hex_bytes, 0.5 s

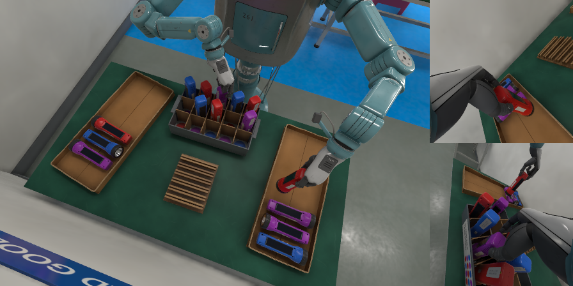R 64 686 502, 0 100 3, 45 3 -89, 28, tips 15 18 125, 15 76 125, 6 45 62. L 291 634 154, -5 100 3, 48 0 88, 22, tips 16 -21 124, 15 -72 125, 6 -44 64. Base. Camera 1642, 4 93 38, 100 -5 0

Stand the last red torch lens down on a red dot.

48477961977D7C2A0DADE7FF7F38007FF8007FF8007E187BC68A065167D87B49E1ED9800800800800800800800800800800800800
